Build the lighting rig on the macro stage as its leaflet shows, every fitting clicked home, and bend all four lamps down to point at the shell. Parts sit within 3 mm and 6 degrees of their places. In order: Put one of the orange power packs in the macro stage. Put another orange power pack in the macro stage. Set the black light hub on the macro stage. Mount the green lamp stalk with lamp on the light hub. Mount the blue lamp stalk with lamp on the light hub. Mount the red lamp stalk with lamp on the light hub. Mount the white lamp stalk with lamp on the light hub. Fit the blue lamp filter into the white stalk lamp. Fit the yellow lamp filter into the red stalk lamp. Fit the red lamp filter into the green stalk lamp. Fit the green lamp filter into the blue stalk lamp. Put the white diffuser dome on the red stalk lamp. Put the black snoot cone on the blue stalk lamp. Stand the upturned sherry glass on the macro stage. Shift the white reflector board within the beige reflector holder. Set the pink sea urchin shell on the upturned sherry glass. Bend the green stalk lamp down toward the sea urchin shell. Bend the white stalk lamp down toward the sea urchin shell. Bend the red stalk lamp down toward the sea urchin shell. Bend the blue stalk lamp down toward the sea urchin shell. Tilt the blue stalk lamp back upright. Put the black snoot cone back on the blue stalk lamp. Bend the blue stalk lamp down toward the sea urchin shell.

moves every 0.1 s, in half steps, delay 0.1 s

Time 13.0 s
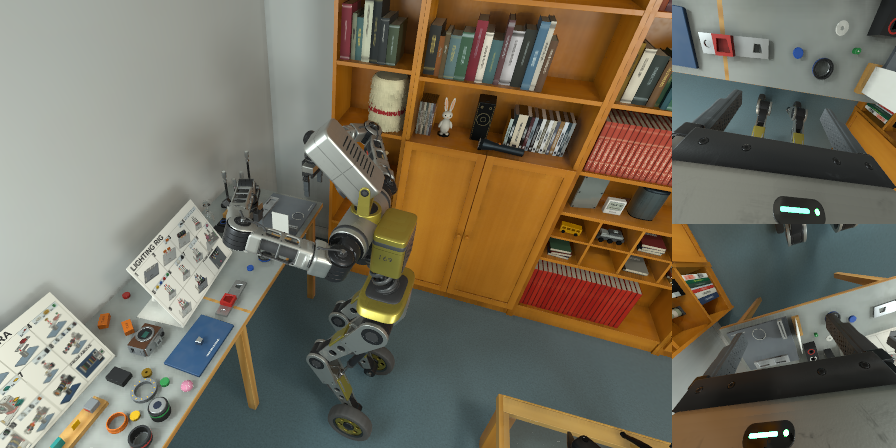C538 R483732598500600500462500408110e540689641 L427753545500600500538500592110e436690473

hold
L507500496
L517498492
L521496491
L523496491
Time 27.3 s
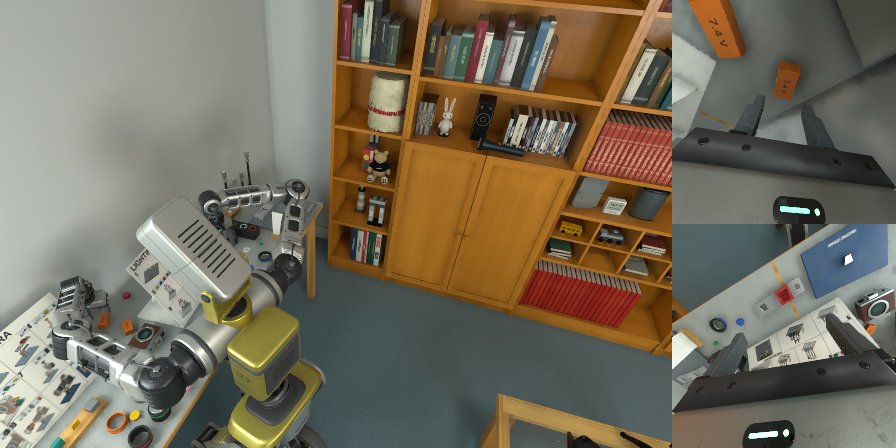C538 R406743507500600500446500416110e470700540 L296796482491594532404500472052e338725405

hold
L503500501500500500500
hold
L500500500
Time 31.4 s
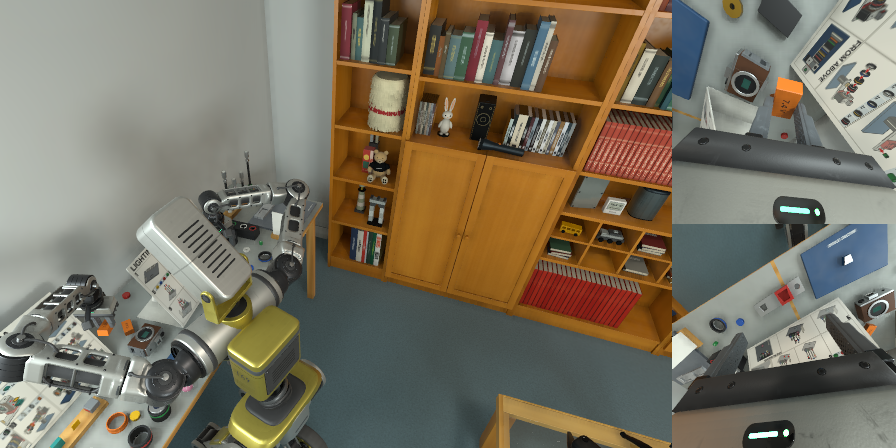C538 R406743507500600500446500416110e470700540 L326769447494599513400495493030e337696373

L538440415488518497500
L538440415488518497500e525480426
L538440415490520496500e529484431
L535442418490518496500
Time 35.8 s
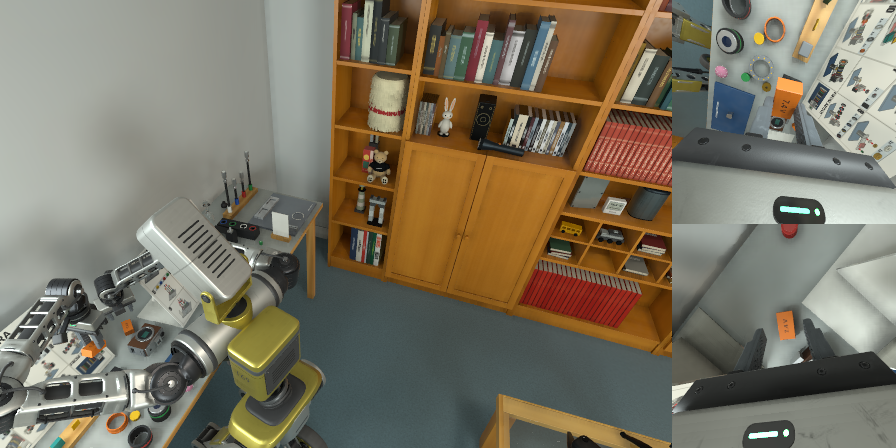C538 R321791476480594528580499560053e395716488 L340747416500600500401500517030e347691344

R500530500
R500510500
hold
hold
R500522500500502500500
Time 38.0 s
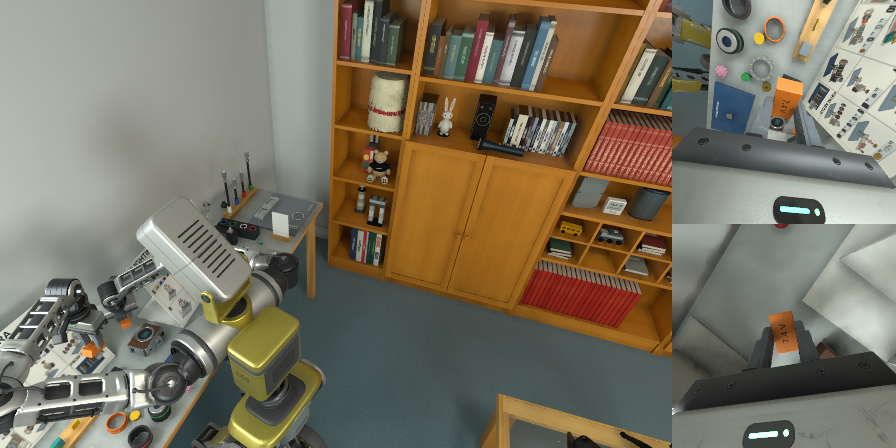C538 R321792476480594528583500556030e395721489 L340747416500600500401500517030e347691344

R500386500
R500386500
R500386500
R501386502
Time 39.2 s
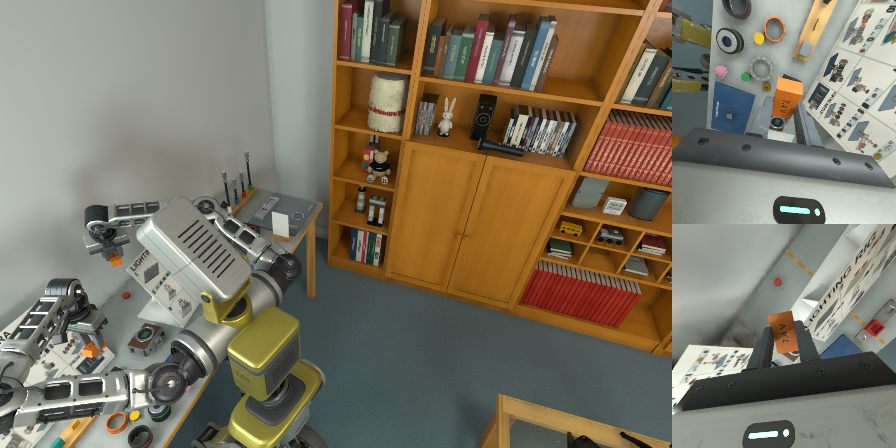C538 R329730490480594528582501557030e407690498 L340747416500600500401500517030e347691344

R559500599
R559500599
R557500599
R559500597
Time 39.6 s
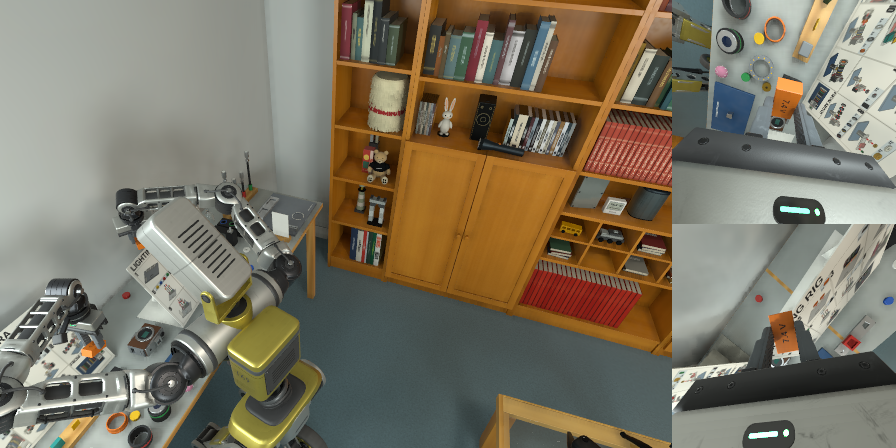C538 R341730511480594528582501557030e420689516 L340747416500600500401500517030e347691344

R560500596e567502550
R560500596
R562498595
R564500594
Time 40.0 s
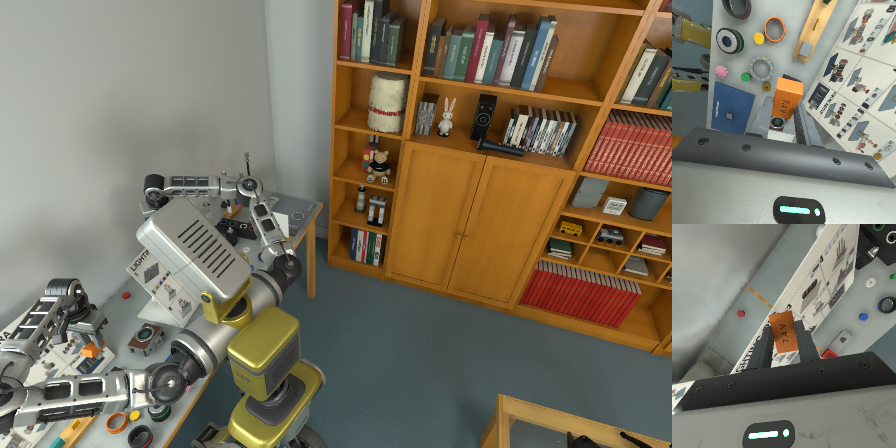C538 R354731532480594528582500557030e435690528 L340747416500600500401500517030e347691344

R564500594
R566500594
R566498594
R565500592
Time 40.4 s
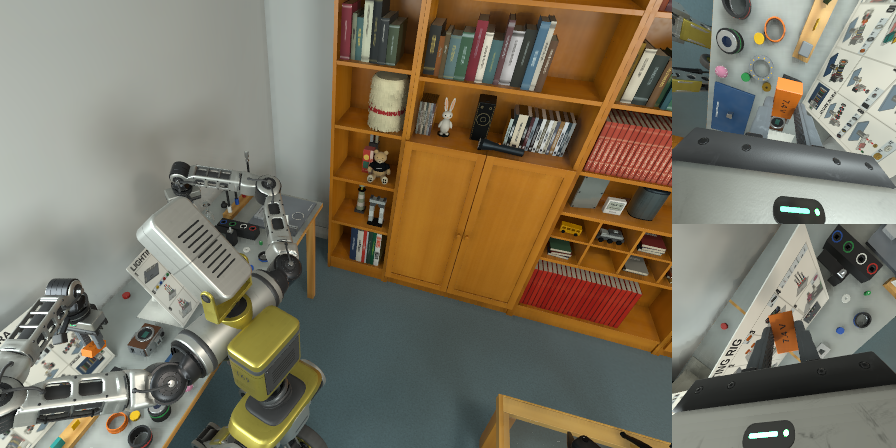C538 R367731552480594528582500557030e449694535 L340747416500600500401500517030e347691344

R565502592
R565506592e541510511
R559526582
R547556565
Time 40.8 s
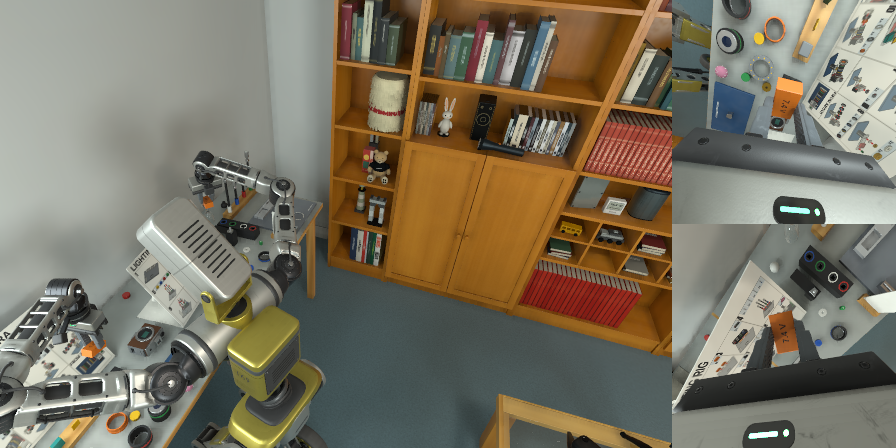C538 R382731572481594528583500556030e460698539 L340747416500600500401500517030e347691344

R531576543
R513574521
R502552504
R499524498
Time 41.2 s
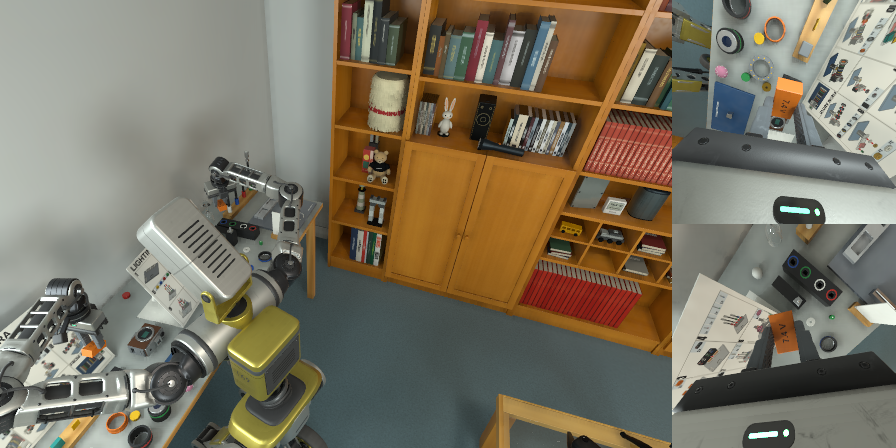C538 R389745582481594528583500556030e466704541 L340747416500600500401500517030e347691344

hold
hold
hold
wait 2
B499500496
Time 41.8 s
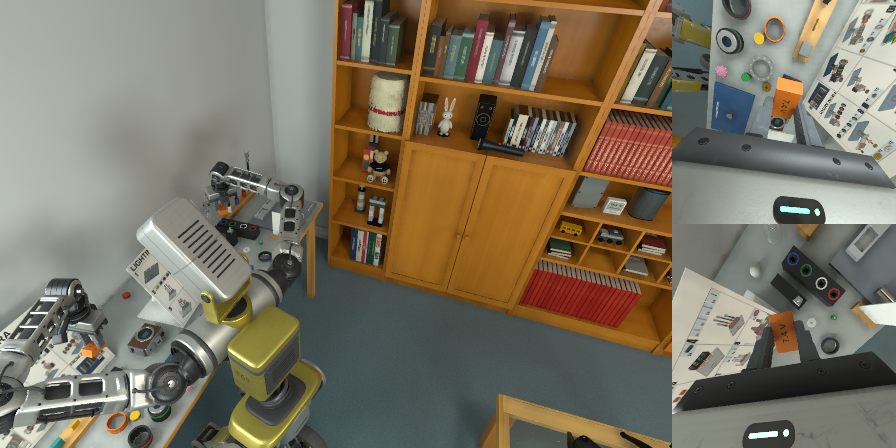C538 R389748582480594528583500556030e466705541 L340747416500600500401500517030e347691344

B498500489
B496500481
B494500473
R503500501 L501500502 B492500465
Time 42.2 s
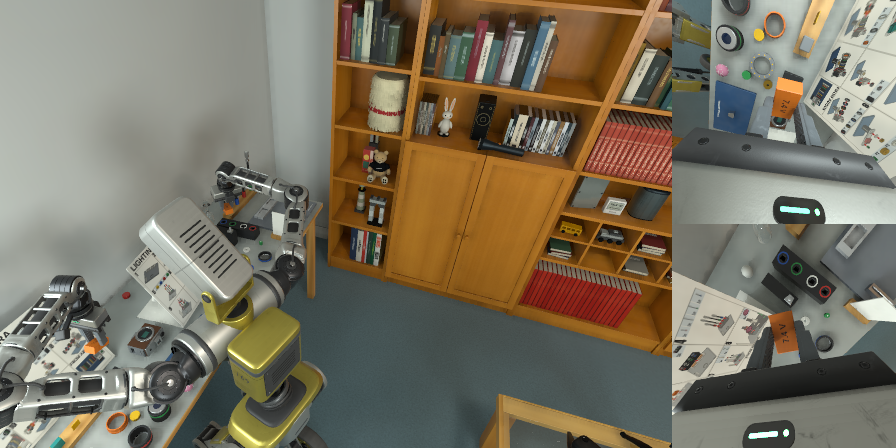C538 R396748583482594529585500553030e471705540 L341747419500600500402500520030e346691346

B491500457
R503500501 B490501450
B489501444
R502498499 L500498500 B487501439
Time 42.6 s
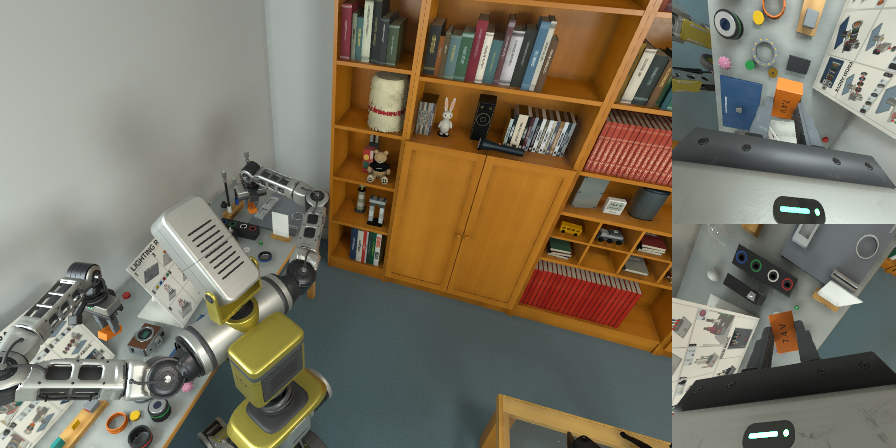C538 R423748586486594531591500541030e489706534 L346747431500600500406500533030e341691357

B486501433
R503500500500502500500 B485501428
B485501424
B484501421
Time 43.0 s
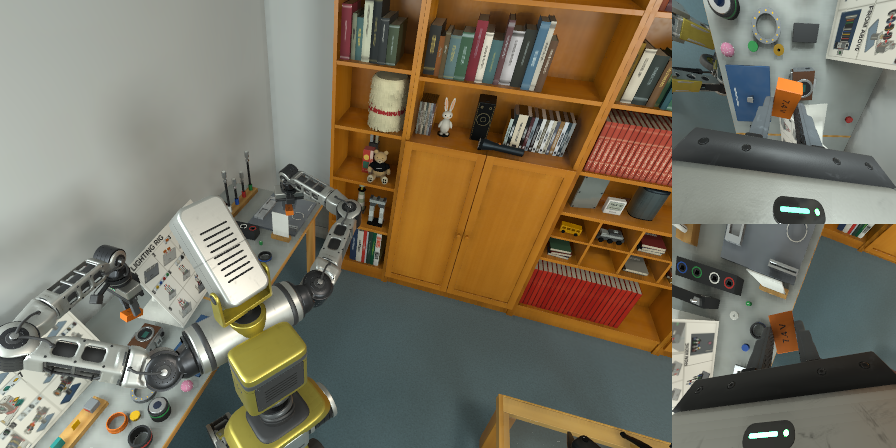C538 R463748584492594534598500521030e517706520 L356747448500600500414500552030e336691376

L501500501500502500500 B483501419
R501498498 B483501417
B483501416
B482502415
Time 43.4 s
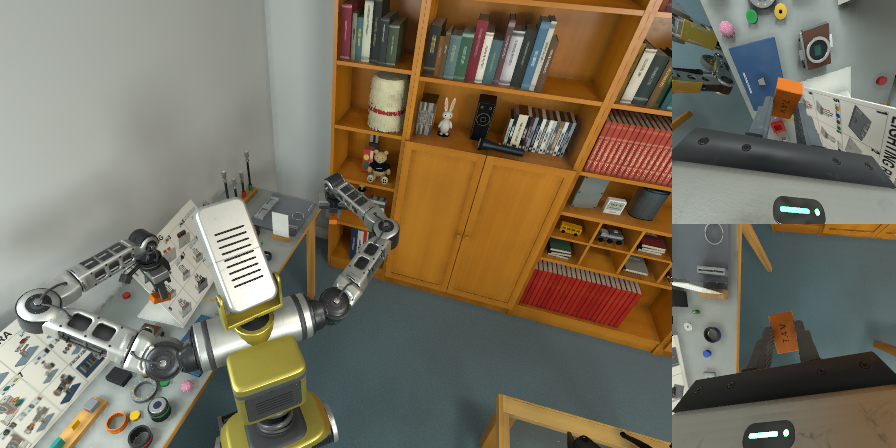C538 R509748570501594534600500497030e545706496 L373747464500600500430500572030e336691399

B482502416
B483501417
B484501420
B484501422
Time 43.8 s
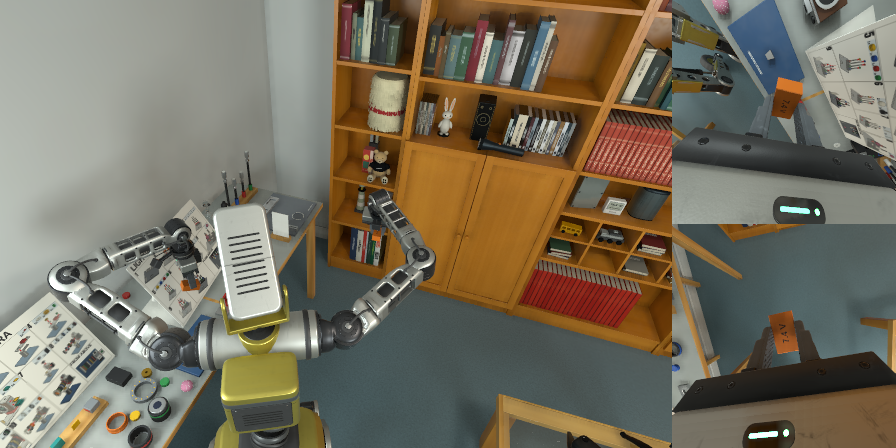C538 R551748545509594533596500472030e568706464 L393747477500600500450500587030e341691423

B485501426
B486501430
R498500502 L498500500 B487501436
B488501441
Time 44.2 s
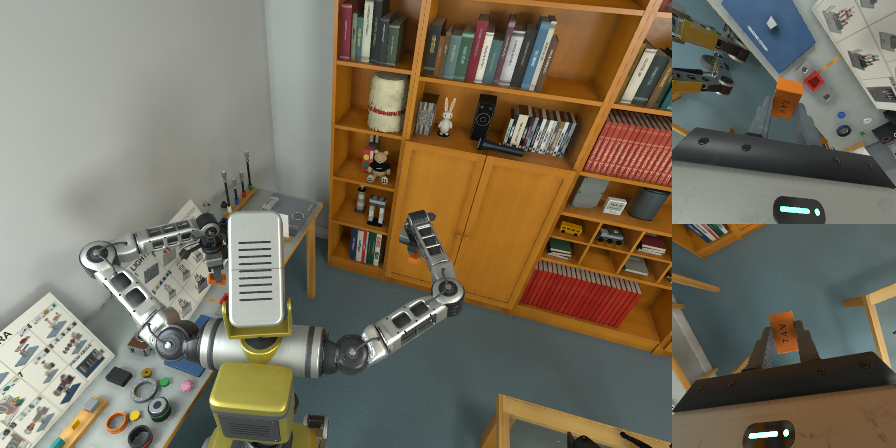C538 R582748516516594530588500452030e581706431 L412747483499600500470500595030e350691442

B489500447
B490500454
B492500461
B493500469
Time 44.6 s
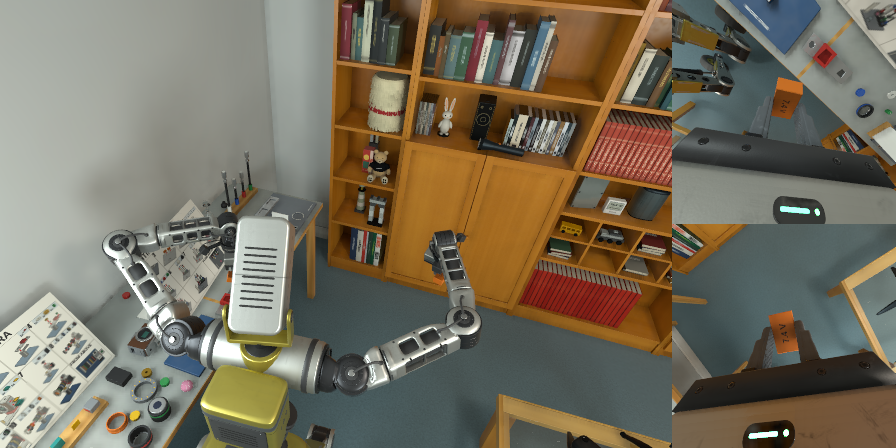C538 R599748491521594528579500439030e585706407 L426747484499600500485500599030e359691454

R498500502 L498500500 B495500476
R498500502 B497500484
R499500504 L498500500500498498500 B499500492
B502500498
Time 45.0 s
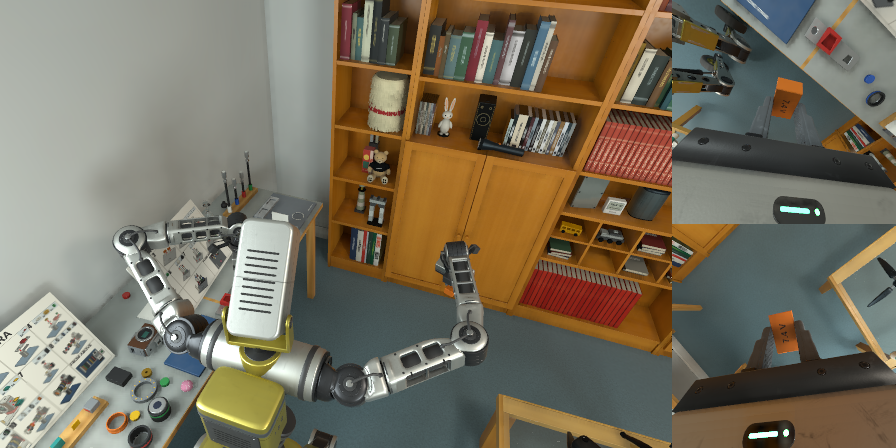C538 R605748481522594526575500434030e586706395 L432747485500600500491500600030e364691459

L498500500500500500500 B509500499
L500500500 B519500497
R500502502498498500500 B528500495
B536500493
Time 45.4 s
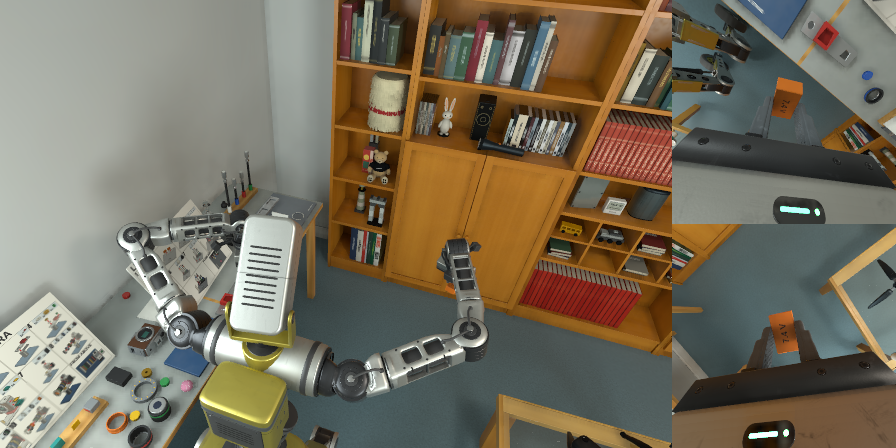C538 R607748485523594526575500434030e587705398 L434747490500600500491500600030e366691463

R500500500500500500500 B543500492
B550500491
B556500490
B561499489
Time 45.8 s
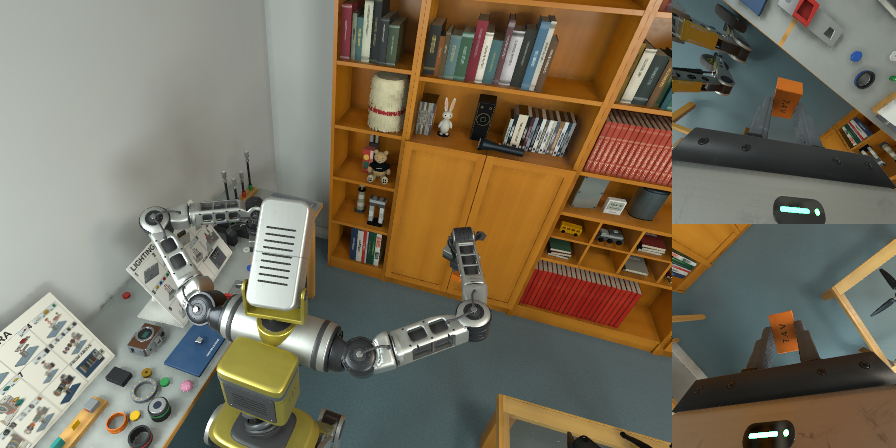C538 R616748500523594525574500432030e593705412 L443747509500600500494500600030e373691482

B565499489
B569499488
B571499487
B571499487
